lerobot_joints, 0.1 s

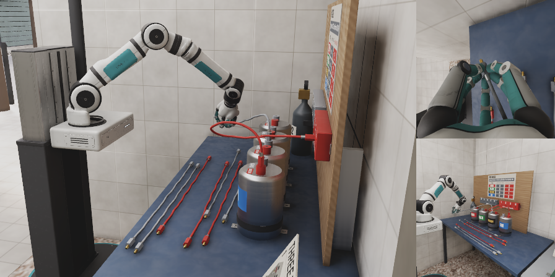R joints -30 45 84 48 59 65, 524 452 139, -29 57 -77, 34 -69 -64, 18, tips 0 -16 147, 15 -5 147, 10 14 147, -10 14 147, -15 -5 147. Torso joints 605. Base. Camera 867 -1380 635, -21 93 -29, 97 23 0
{"j1.pos": -29.9, "j2.pos": 44.5, "j3.pos": 84.0, "j4.pos": 47.7, "j5.pos": 59.4, "j6.pos": 65.3, "grip.pos": 11, "thumb_x.pos": 0.0, "thumb_y.pos": -16.0, "thumb_z.pos": 146.9, "index_x.pos": 15.1, "index_y.pos": -4.8, "index_z.pos": 146.9, "middle_x.pos": 10.2, "middle_y.pos": 14.1, "middle_z.pos": 146.6, "ring_x.pos": -10.2, "ring_y.pos": 13.8, "ring_z.pos": 146.5, "little_x.pos": -15.1, "little_y.pos": -4.7, "little_z.pos": 147.0, "t1.pos": 605.0, "forward.pos": 0.0, "left.pos": 0.0, "turn_left.pos": 0.0}

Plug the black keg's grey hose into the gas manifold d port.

{"j1.pos": -29.9, "j2.pos": 44.6, "j3.pos": 84.0, "j4.pos": 47.8, "j5.pos": 59.4, "j6.pos": 65.3, "grip.pos": 11, "thumb_x.pos": 0.0, "thumb_y.pos": -17.0, "thumb_z.pos": 147.0, "index_x.pos": 14.1, "index_y.pos": -4.8, "index_z.pos": 146.9, "middle_x.pos": 10.6, "middle_y.pos": 13.8, "middle_z.pos": 146.5, "ring_x.pos": -9.9, "ring_y.pos": 13.5, "ring_z.pos": 147.1, "little_x.pos": -11.2, "little_y.pos": -3.2, "little_z.pos": 146.7, "t1.pos": 605.0, "forward.pos": 0.0, "left.pos": 0.0, "turn_left.pos": 0.0}
